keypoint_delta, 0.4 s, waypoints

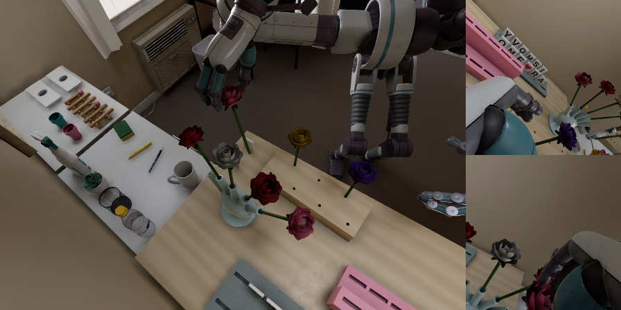R -56 410 419, -15 99 -8, -71 -16 -68, 55, tips 21 18 153, 30 96 154, 5 92 154. L 417 558 277, -79 15 59, 52 -34 78, 119, tips 21 14 152, 30 -130 154, 6 -130 154. Base. Camera 807, -9 84 53, 99 11 0

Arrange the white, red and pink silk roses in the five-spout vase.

R312544552553487444563503476t500509499i500493499m500496499 L500500500500500500500500500t500500500i500500500m500500500
